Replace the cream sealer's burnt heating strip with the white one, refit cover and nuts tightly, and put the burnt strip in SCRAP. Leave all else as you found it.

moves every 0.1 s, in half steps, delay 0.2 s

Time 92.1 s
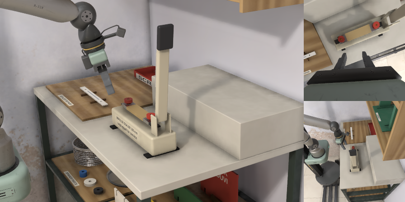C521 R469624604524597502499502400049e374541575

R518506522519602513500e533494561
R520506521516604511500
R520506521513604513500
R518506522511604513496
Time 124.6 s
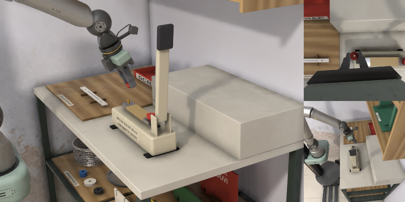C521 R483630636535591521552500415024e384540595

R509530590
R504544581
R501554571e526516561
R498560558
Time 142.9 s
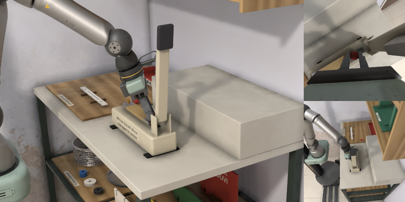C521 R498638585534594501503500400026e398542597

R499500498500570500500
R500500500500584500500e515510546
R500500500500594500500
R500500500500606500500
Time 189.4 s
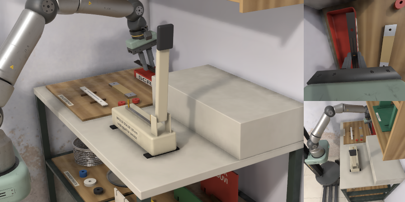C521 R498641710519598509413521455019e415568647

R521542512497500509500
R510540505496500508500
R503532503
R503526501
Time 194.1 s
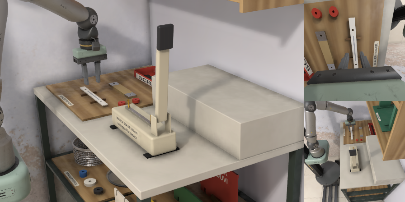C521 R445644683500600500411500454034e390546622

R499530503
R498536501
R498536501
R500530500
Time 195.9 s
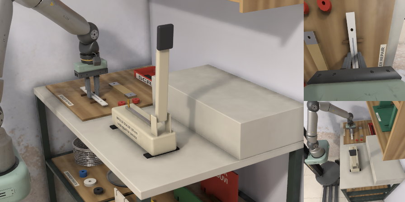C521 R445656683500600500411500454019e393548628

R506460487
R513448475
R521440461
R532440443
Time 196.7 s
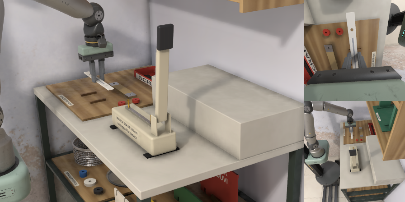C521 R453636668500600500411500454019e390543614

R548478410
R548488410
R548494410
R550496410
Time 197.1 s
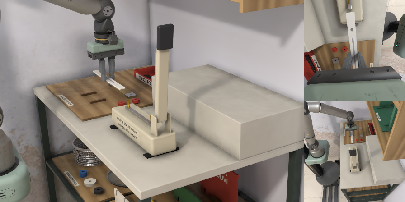C521 R464630648500600500411500454019e389542606

R550498410
R551500407
R549502408
R549504412
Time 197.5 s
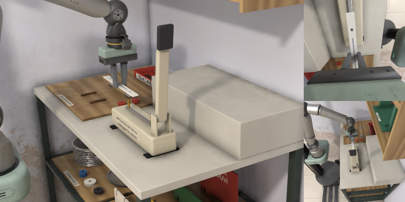C521 R475630627500600500411500454019e392542603

R544504418
R536508431e529510511
R529512446
R520516466
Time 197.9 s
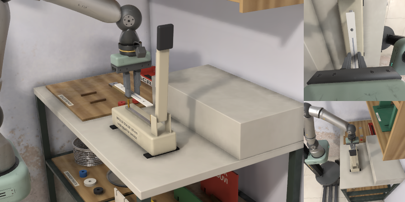C521 R485631608500600500411500454019e398543604

R512516479
R504512492
R499508498
R500504500
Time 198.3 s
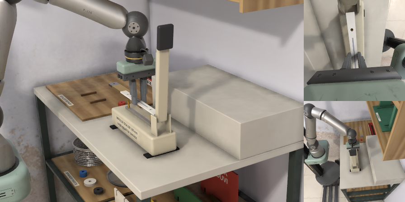C521 R489634601500600500411500454019e403545606

hold
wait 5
R500502500
R498504501
R497506499
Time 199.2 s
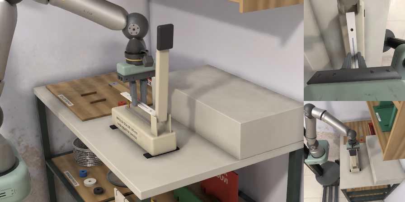C521 R489635601500600500411500454019e404545606

R499508498
R500510500
R501512502
R500512500
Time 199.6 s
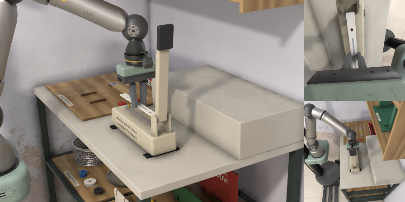C521 R488636601500600500411500454019e404545606

R500512500
R500510500
R500510500
R500510500
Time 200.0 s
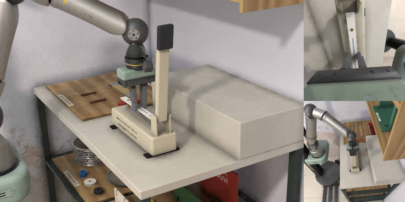C521 R488639601500600500411500454019e405546607

R500512500
R500512500
R500510500
R500510500
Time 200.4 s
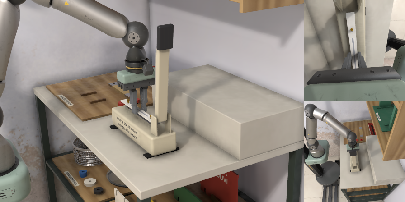C521 R488641601500600500411500454019e406546607

R500510500
R500508500
R500506500
R500500500
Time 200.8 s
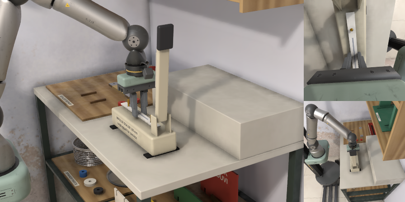C521 R488643601500600500411500454019e407546608

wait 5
R500500500500500500518
hold
hold
hold
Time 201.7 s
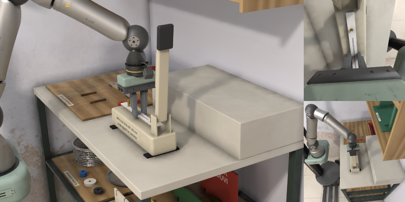C521 R488643601500600500411500454037e407546608

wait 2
R500492500
R500484500
R501472502
R500462506501500497500
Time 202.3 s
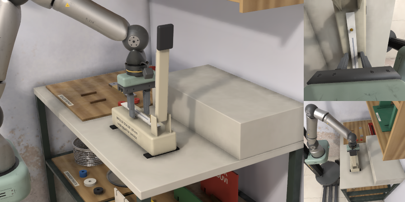C521 R488642601500600500411500454037e406546607

R494458521502500493500
R492458539504500486500
R489464561508500479500
R485472577511500475503
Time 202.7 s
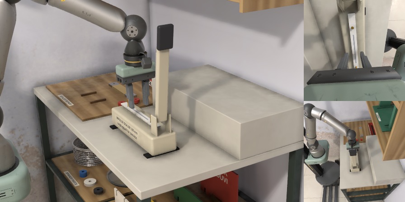C521 R488635603503600501411503454037e402544605

R483478588510500473500
R483482594510500473500
R482488597511498477500
R484496598512498485503
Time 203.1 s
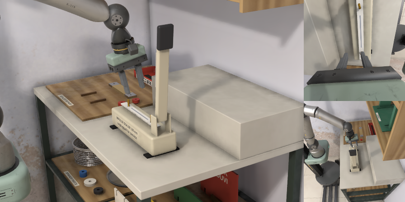C521 R485628622523597508414524455040e387540597

R487504599511500494500
R488510599508500499500
R488514599507498502500
R488514599507498502503
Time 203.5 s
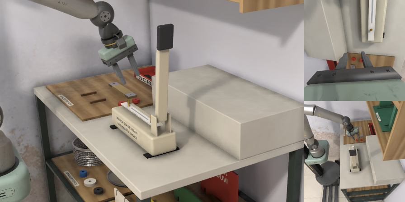C521 R481627644532593516417536457043e387541600

R488516597508498504500
R485518595504498507500
R484524592497500511500
R482530590492500515500
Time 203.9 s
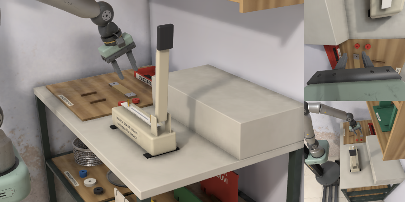C521 R479631666529593521417535458046e391543610

R478536587486500521500
R476540582481500525503
R477540571480498523500
R481534557484500520500
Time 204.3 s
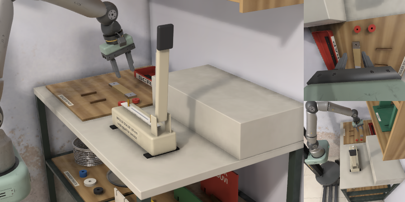C521 R475637684518597514413523456046e397548623

R488522540489500516500
R494514525493500511500
R496506512
R497502505498500501500
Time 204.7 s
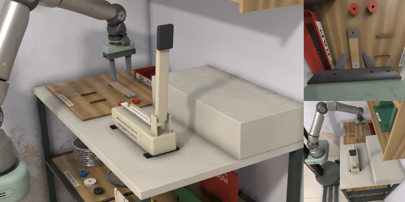C521 R471644697502600502411503454049e405558639

hold
hold
R500500500
hold
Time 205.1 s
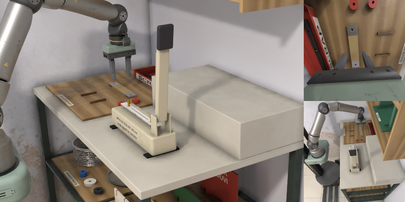C521 R470645698500600500411500454049e406559641

hold
R500506500
R502514499
R502524499
R500530500
R501536502
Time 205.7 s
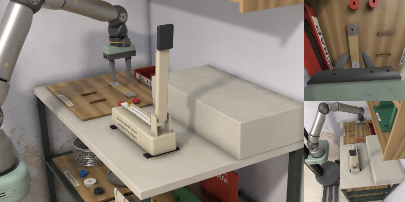C521 R470646699500600500411500454049e406560641

R500536500
R500530500
R500522500
R502514499
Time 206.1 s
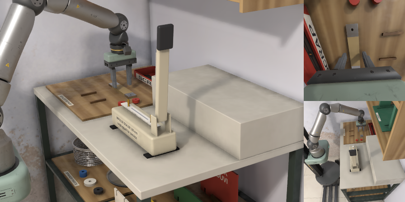C521 R470654699500600500411500454049e407562643

R500508500
R500504500
hold
R500502500501500502477
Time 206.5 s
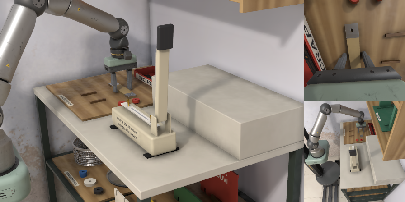C521 R470657699500600500411500454049e408563644

hold
hold
hold
hold
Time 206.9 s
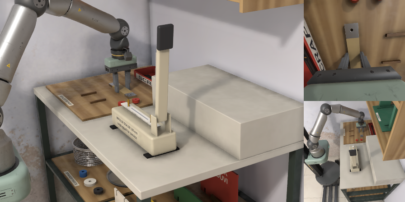C521 R470658699500600500411500454033e408563644

hold
R500492500500500500490
R500484500
R501474496
R501462489
R502446474
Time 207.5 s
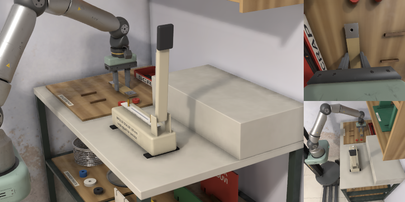C521 R470656698500600500411499454033e408562643

R503438459
R506438443
R510442429
R512450416
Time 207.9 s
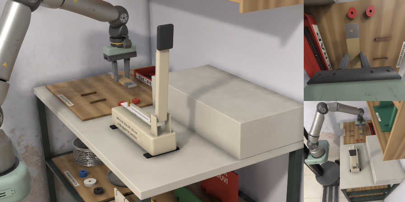C521 R471642690500600500411500454033e405555635

R513460411
R515468406
R517474404
R518480401
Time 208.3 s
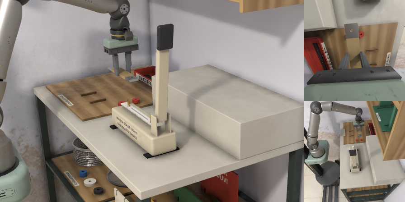C521 R474633673500600500411500454033e402550626

R518486401
R518492403
R520496401
R519500399
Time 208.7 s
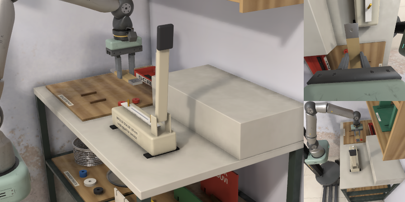C521 R478629648500600500411500454033e399545613

R520500401
R520500401
R520500403
R522502406
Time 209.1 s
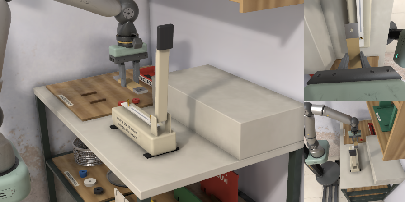C521 R482629625500600500411500454033e398544606

R522504413
R518508429
R516514446499498498500e516504503
R514516466
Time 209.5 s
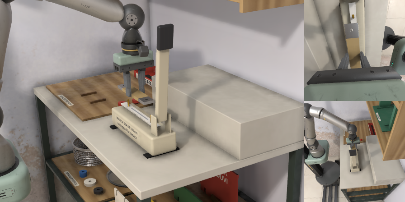C521 R486630608499600500411500454033e400544603

R509514482
R506512492
R501508497
hold
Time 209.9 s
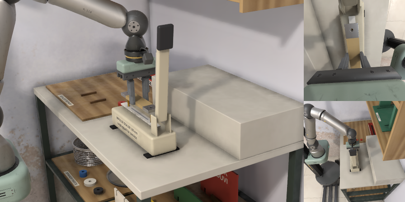C521 R489633601500600500412500453033e403544604

hold
R500500500
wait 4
R500502500
R498504501
R498506501
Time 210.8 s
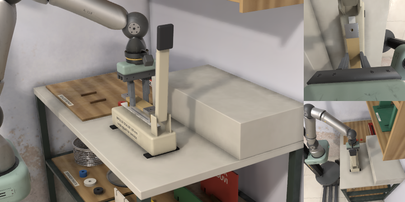C521 R489634601500600500412500453033e404545604

R498508501
R500510500
R500510500
R500510500
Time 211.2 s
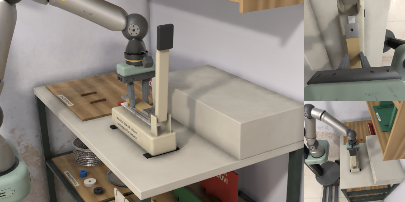C521 R489636601500600500412500453033e404545604

R500510500
R500510500
R500512500
R500512500
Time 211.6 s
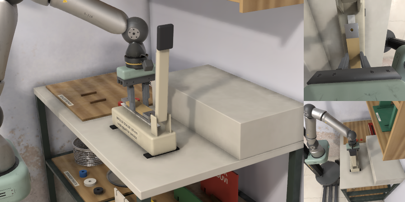C521 R489638601500600500412500453033e405545605

R500510500
R500510500
R500512500
R500508500
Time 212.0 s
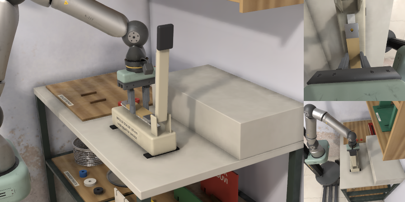C521 R489640601500600500412500453033e406545605

R500500500
hold
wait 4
R500500500500500500520
hold
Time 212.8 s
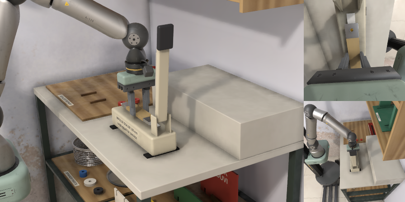C521 R489642601500600500412500453033e406546605

hold
hold
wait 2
R500492500
R500484500
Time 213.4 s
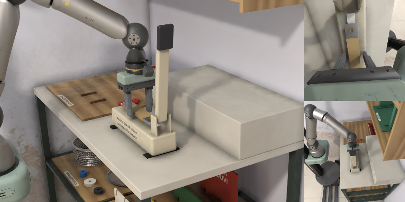C521 R489642601500600500412500453053e406546605

R499474504500498500500
R499466511499494498500
R496466527497486492500
R496470544496476487497
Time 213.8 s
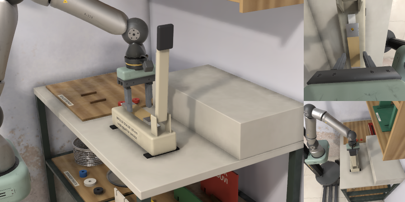C521 R488637602500600500412500452053e405545605

R492480566492462484500
R491490581489452480497
R488494590486448477500
R488496592482448477500
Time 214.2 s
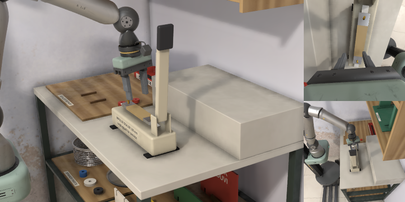C521 R487632613512599497426506433047e397543603

R487500593480448477500
R484506592481448481496
R478516585485452486500
R474530580490456489500
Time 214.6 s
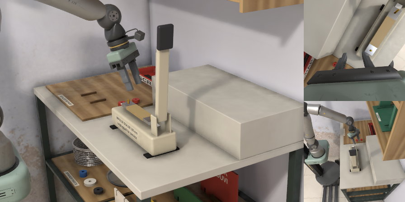C521 R484631634531595492460505409043e391541603

R467544572494460494500
R463552565497462497497
R465552554500468500500
R471548541502476499500
